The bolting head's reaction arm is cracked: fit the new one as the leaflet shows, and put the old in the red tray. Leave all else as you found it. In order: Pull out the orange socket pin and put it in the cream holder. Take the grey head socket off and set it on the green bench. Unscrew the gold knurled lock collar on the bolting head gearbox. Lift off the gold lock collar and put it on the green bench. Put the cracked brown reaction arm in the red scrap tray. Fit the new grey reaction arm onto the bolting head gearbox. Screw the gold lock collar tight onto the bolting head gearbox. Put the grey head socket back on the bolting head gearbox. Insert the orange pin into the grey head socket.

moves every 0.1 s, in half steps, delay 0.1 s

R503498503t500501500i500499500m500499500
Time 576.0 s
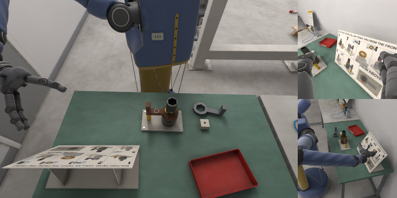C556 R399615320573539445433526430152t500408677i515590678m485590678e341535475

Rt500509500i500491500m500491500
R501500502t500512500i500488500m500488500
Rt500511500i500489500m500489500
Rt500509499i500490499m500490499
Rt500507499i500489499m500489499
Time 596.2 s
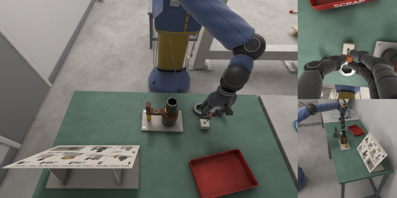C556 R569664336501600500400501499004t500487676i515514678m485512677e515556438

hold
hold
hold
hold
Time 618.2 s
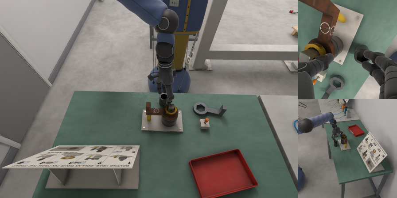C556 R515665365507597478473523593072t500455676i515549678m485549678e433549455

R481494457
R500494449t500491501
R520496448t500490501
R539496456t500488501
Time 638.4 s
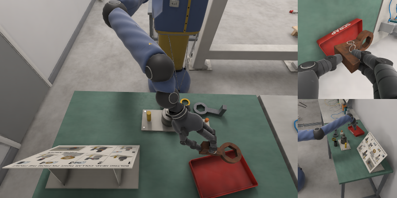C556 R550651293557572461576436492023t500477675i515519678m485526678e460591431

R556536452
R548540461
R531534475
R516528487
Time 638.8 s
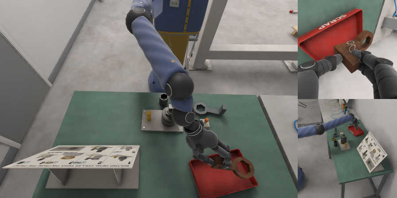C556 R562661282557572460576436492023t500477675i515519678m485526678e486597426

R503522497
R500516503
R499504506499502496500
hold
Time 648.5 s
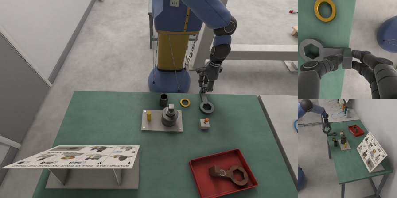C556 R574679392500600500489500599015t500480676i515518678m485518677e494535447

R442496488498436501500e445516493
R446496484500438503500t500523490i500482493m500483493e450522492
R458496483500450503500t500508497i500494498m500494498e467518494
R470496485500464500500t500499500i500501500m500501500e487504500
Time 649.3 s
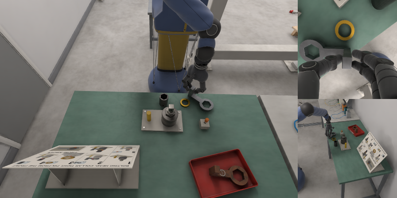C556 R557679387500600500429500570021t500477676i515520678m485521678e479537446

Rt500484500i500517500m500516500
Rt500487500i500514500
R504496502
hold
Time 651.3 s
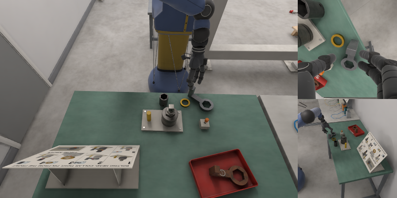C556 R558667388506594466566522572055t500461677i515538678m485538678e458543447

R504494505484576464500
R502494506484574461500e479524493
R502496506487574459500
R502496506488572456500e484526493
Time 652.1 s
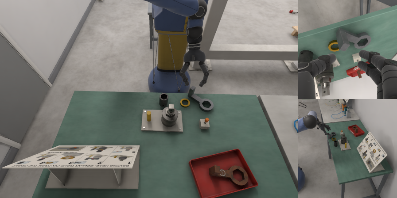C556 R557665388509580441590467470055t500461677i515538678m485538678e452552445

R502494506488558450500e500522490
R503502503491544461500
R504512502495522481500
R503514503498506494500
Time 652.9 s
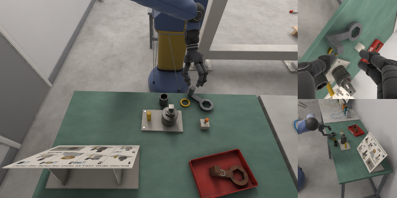C556 R557667389510572431556439444055t500461677i515538678m485538678e452558442

R503532503501498502500
R503544503e498532488
R503548503e500536487
R503544503e500536487
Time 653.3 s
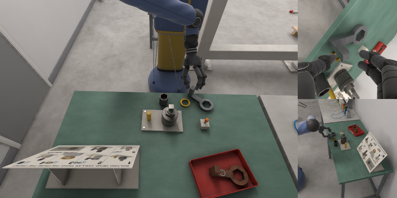C556 R558675389510572432557440444055t500461677i515538678m485538678e453562440

R501536502t500504500i500496500m500496500e497532490
R501526502t500505500i500495500
R503518503t500505500i500495500m500496500
R501508502t500505500i500495500m500496500
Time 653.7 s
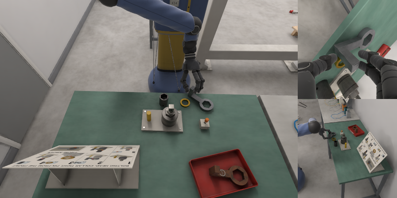C556 R558683389510572432557440444048t500464677i515535678m485535678e454568438

Rt500505500i500495500m500496500
Rt500505500i500495500m500496500
R503496503t500505500i500495500m500496500
Rt500505500i500495500m500501500
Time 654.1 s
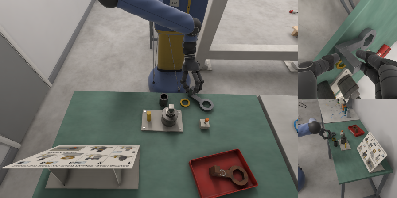C556 R557684389510572432557440444038t500470677i515529678m485532678e454570438

Rt500505500i500495500
Rt500505500i500495500
Rt500505500i500495500
Rt500499500i500495500
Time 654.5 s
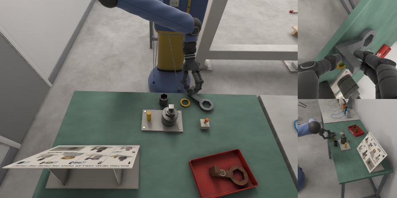C556 R557684389510572432557440444031t500475677i515523678m485533678e454569438

Ri500495500
Rt500512496i500492497m500491498
Rt500524491i500485494m500483496
Rt500522491i500487494m500485496
Ri500486494m500486496
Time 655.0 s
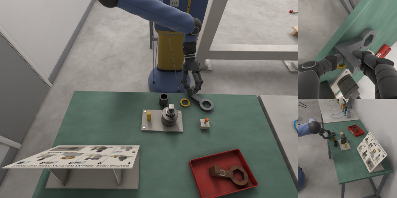C556 R557684389510573432557440444025t500478676i515520678m485531677e454569438

Rt500522490i500483493m500483495
Rt500524489i500481492m500481494
Rt500528486i500477490m500477492
R503494503493500495500t500528487
R503490503491500492500
R503486503492500491500t500528487i500477490
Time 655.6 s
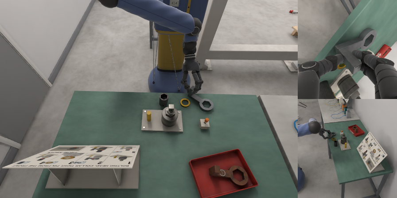C556 R557684389510572431557439445024t500479675i515520678m485530677e454570438

R504478502492500493500
R503462503493500495500
R500446503495498494500e471478518
R489426499495494494500
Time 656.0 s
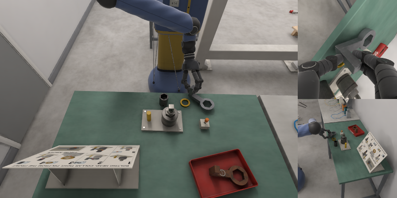C556 R558681389512570430555437446024t500479675i515520678m485530678e452569438

R476420489493490495500
R456424474495486497500
R443430464496484495500e375510562
R436434459496480495500e367518571
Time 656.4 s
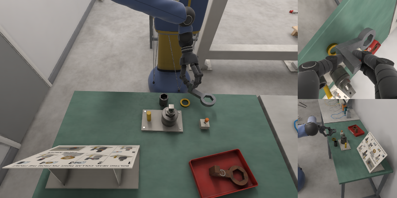C556 R552667386517569430559436451024t500479675i515520678m485530678e437563447

R433438459496476495500e368530575
R432440460496474495500e375538577
R431440458495474494500e389540576
R431442456495472494500e402538573
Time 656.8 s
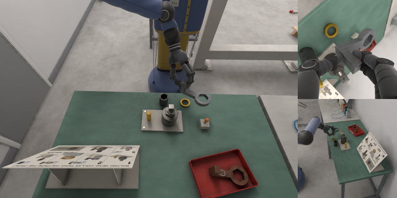C556 R538655376528570434566436461024t500479675i515520678m485530678e412565461

R428446455496472495500e416534568
R427448454496472495500e430534559
R427450454495472494500e442532552
R426452452497474493500e453528543
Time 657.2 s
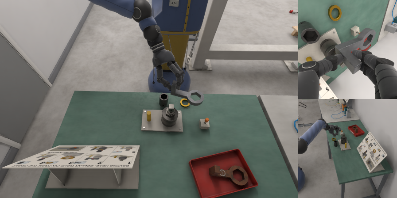C556 R522645366541570442573437475024t500479675i515520678m485530678e396569474

R424454453498476494500e465520533
R426456452496478495500e476518522
R427462454498480494500e484518513
R433474459498484494500e488514510
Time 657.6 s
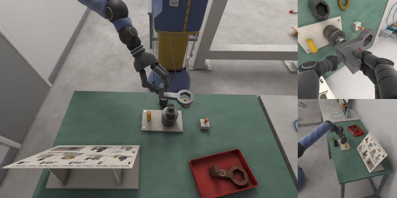C556 R506637355551570450577436490024t500479675i515520678m485530678e390571481

R443486464498488494500e494514502
R461500477498492494500
R481510489
R494514499
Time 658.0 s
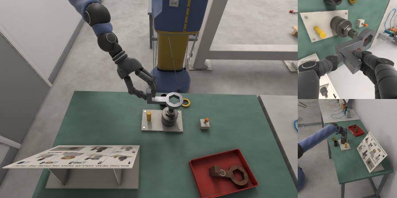C556 R493636347557569456577436498024t500479675i515520678m485530678e389572481

R500510503499500496500
R501502504t500527488i500476489m500476492
R503494503499500493500
hold
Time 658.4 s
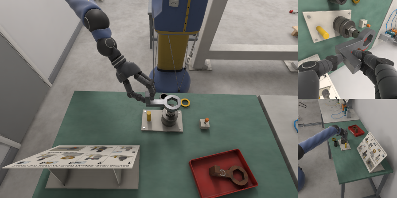C556 R492640346557570456577436499024t500479675i515520678m485530678e389574481

hold
hold
R501490504499500493500
R501494504499500496500
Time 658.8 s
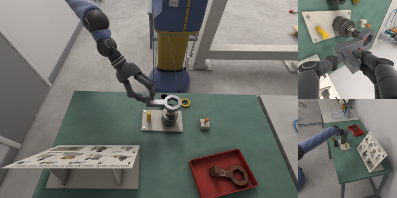C556 R492640346558569456576435499024t500479675i515520678m485530678e389574481

R501504504499502498500
R503514503500502500500
R501524504499500498500
R500528503e502518490
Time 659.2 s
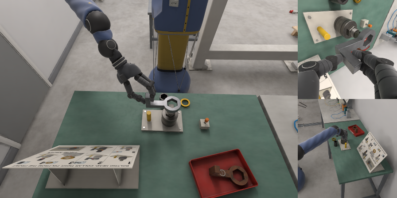C556 R492643346556570456578437498024t500479675i515520678m485530678e389575480

R500530503e501514494
R501524504499500496500e499522493
R502516506500500497500e501522492
R502504506e502514493
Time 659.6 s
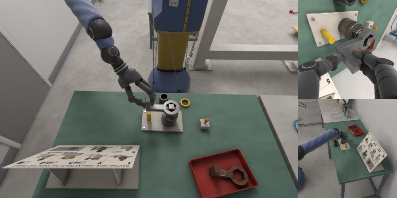C556 R492651346555571456578438498024t500479675i515520678m485530678e389577479

Re499512496
R501490504e497516497
Re499514496
hold
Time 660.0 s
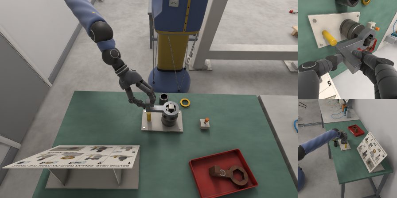C556 R492653346555571456579438498024t500479675i515520678m485530678e389577479

R501492504497500497500
R501496504497502500500
R503500503
R503504503
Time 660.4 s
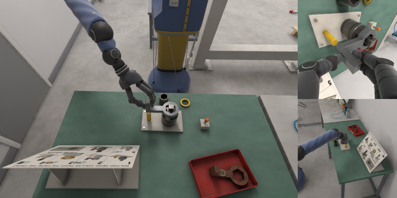C556 R492654346553572455580440498024t500479675i515520678m485530678e389577479

R501504504
R501504504
R503504503
R503506503
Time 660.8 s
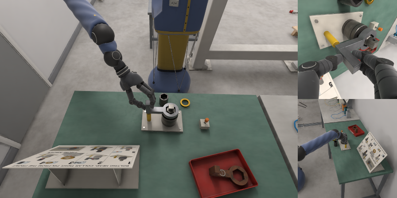C556 R492656346553572455580440498023t500479675i515519678m485529678e389578479

R503504503
R503504503
R503500503
R503494503
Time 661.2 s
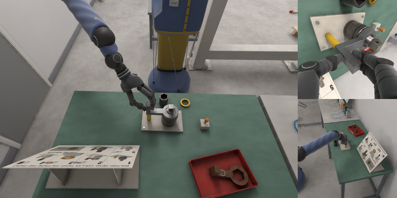C556 R492660346553572455580440498023t500479675i515519678m485529678e389580478

hold
hold
R504498502500500500500t500514495i500488495m500488496
Rt500501500i500499500m500499500
Rt500498500i500502500m500502500
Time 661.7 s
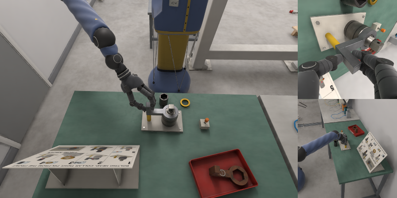C556 R492660346552572455580441498023t500479675i515519678m485529678e390580477

Rt500498500i500503500m500503500
Rt500497500i500504500m500504500
Ri500504500m500504500
Rt500497500m500502500
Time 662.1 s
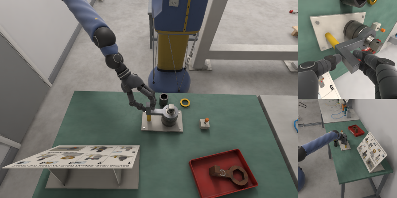C556 R492660346553572455580440498030t500475676i515522678m485532678e390580478

Rm500499500
Rm500496500
hold
R503484503t500491500i500511500m500504500
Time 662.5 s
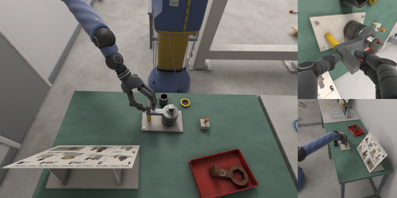C556 R493660346553572455580440498035t500472676i515525678m485533678e389581477

R503464503t500484501i500518500m500512500
R501440502
R501420502e507468505
R516414507498492507500e517452499
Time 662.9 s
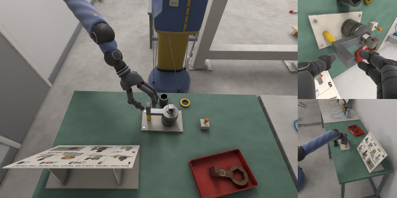C556 R493653346553572455580440498058t500459677i515539678m485540678e389578479

R541418519495480519500e534436488
R568448530491466533500e556426471
R595492542488452546500e580422453
R604526547489442553500
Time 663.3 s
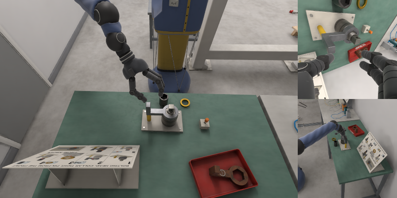C556 R500638350550576459586451513064t500456677i515543678m485543678e396564477

R600542545491434556500
R592548541494430553500e616460427
R587554541499426550500e612490423
R581562537502426544500e613516420
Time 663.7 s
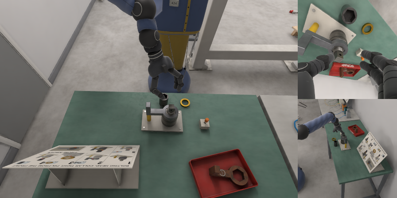C556 R521647360533590473581488558064t500456677i515543678m485543678e419550463

R580566536505426542500e612544415
R578574537509426539500e617552419
R576582534512428534500e627532431
R567586529513436528500e628518446
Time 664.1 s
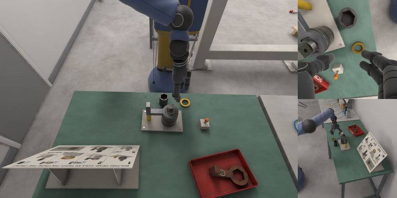C556 R538662368514598489536505593064t500456677i515543678m485543678e443556447

R546576519511454520500e600520461
R526564513507470512500e564526474
R509544508502486506500
R504524505500496503500
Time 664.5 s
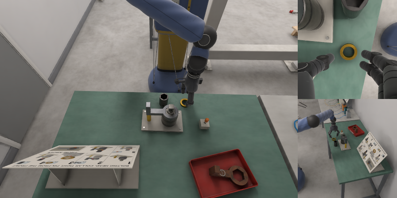C556 R548680372501600500499500600064t500456677i515543678m485543678e465560438

R501510502
R503502500500500500500
hold
hold
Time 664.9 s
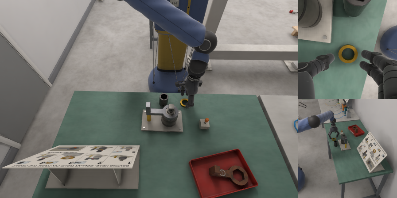C556 R548684373500600500496500600064t500456677i515543678m485543678e467562437

R503508503
R503518503
R503522503
R503518500t500505500i500496500m500496500
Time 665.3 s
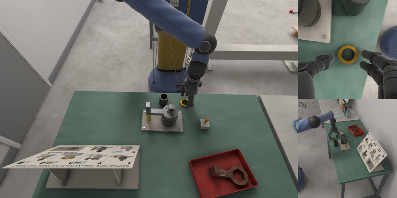C556 R548686373500600500496500600064t500456677i515543678m485543678e467563436

R501516502i500495500m500495500
R503514503t500505500i500495500m500495500
R503508503t500506500i500495500m500495500
R501502502i500495500m500495500
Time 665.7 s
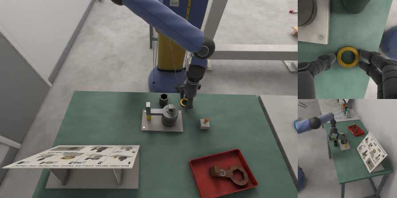C556 R548690373500600500496500600056t500461677i515539678m485539678e467566435

Rt500501500i500499500m500499500
Rt500512497i500491498m500491498
Rt500524492i500482495m500483495
Rt500530489i500477493m500478493
R501494502i500477494m500478494
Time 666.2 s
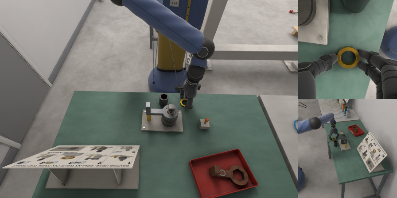C556 R548691373500600500496500600049t500465676i515536678m485535678e467567435

R503474503500498500500t500530489i500476493m500477493
R501450502500490500500
R496420495500466500500e507446518
R490398488500440500500e514424527
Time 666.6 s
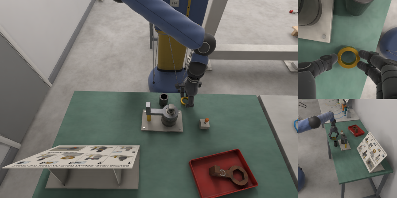C556 R548684373500600500490500599048t500465676i515536678m485535677e466563436

R484396480500424500500e518424529
R476410473501418502500e523432528
R471422467501416502500
R468430464500416500500
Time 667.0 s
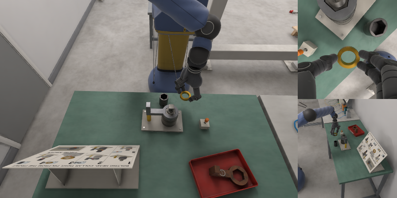C556 R543664367500600500436500577048t500465676i515536678m485535677e469546443

R466438461500416500500
R462442459498416501500
R457448453498418501500
R449452443498420501500e544472511
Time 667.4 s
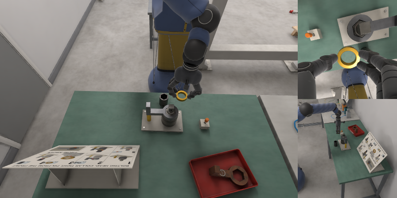C556 R535651358500600500403500523048t500465676i515536678m485535677e474535449

R448464442500426503500e542488502
R454484450500442503500e522518485
R467504462498462501500e501536476
R483516483498482501500e494538477
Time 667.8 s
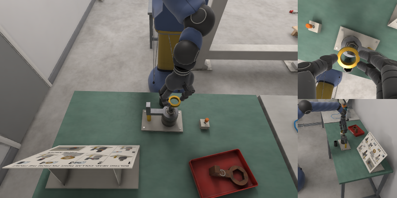C556 R524646346500600500403500474048t500465676i515536678m485535677e480532450

R496516498
hold
hold
R503496503500500500500
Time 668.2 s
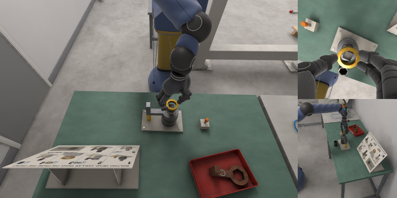C556 R522649344500600500405500469048t500465676i515536678m485535677e479536447

hold
hold
R503496503
hold
hold
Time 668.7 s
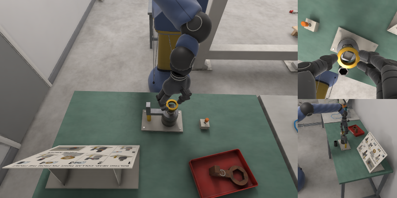C556 R522649344500600500405500469048t500465676i515536678m485535677e479536447

hold
R501502504500500497500
R499508506e486526486
R499510506502500499500e486532483
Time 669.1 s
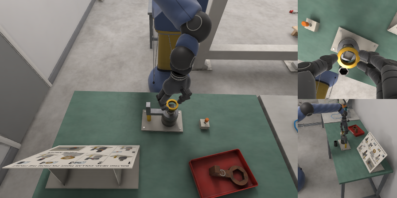C556 R522649344501600500405501469048t500465676i515536678m485535677e478536447

R503512503e495528484
R504516502
R504522502
R503524503
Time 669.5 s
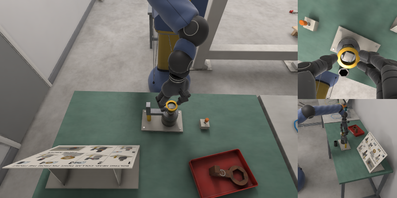C556 R522653345501600501405502469048t500465676i515536678m485535677e475540445

R503520503e490534485
R501516502e489534486
R500512503500506500500e493530485
R504502502498542501500t500527490i500478494m500479494
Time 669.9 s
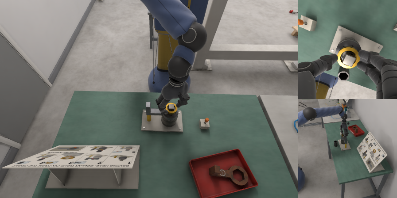C556 R522659345501600501405502469048t500465676i515536678m485535677e472545443

R504500502498580504500t500526491i500479495m500480495
R503500500500596503500
R503500500500600500500t500525492i500479495
R501500502500600500500t500524492m500480495
